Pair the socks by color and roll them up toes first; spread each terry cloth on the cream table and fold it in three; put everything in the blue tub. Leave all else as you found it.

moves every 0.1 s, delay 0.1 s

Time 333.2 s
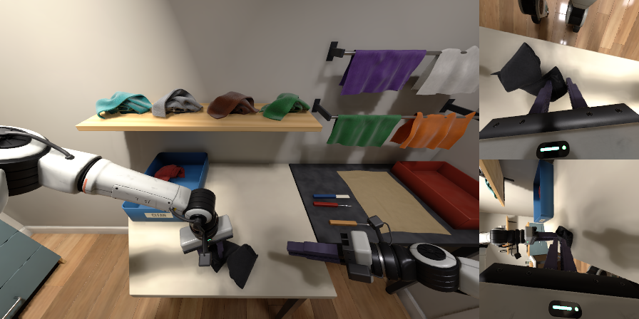C538 R533614299415542530540591486007e637547233 L479641304500600500406500467038e414536297 E500538

L505498503
L504499503
L503500502
L502500501
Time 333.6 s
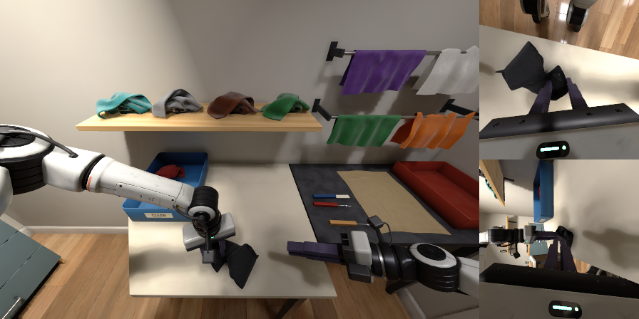C538 R533614299415542530540591486007e637547233 L480640305500600500406500467038e415536297 E500538

hold
hold
hold
L501500501500498500500
L503499503500496500500
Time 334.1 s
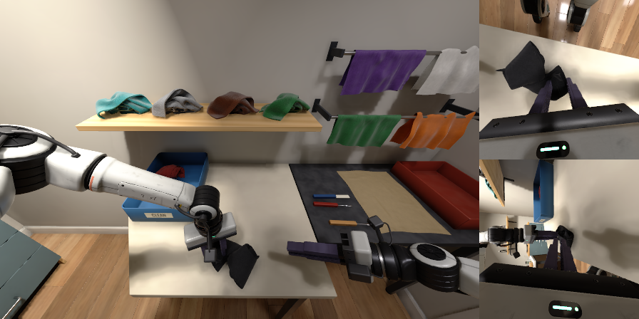C538 R533614299415542530540591486007e637547233 L481640305500600500406500467038e416536298 E500538

L505499504500494500500
L505499505501492499500
L506500506501492499500
L506501506500492500500
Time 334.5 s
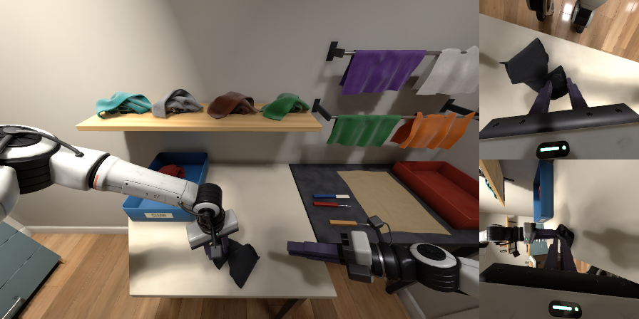C538 R533614299415542530540591486007e637547233 L482639307500600500409500459038e417536298 E500538

L504503504500493500500
L502505502500496500500
L501505501500498500500
L500504501
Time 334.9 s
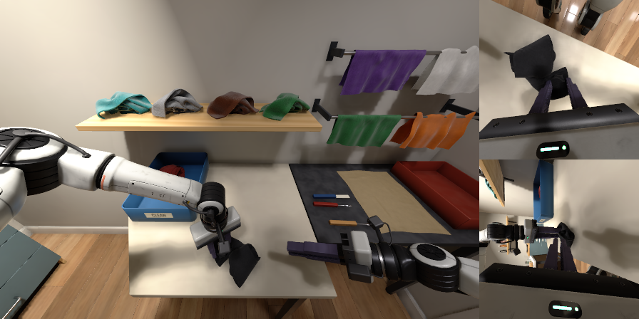C538 R533614299415542530540591486007e637547233 L484641309500600500413500450038e419538299 E500538

L500503500
hold
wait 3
L499502500
L499503500
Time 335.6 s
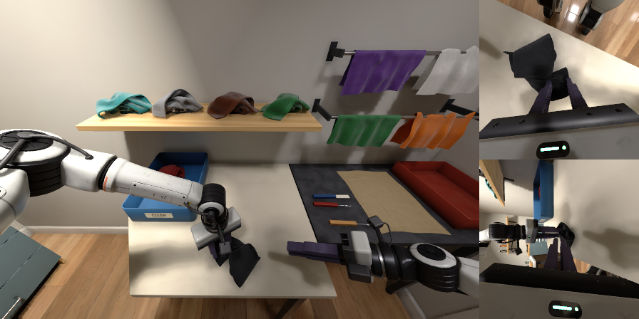C538 R533614299415542530540591486007e637547233 L485642309500600500414501450038e419538299 E500538

L499504500
hold
hold
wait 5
L499501500499500501497
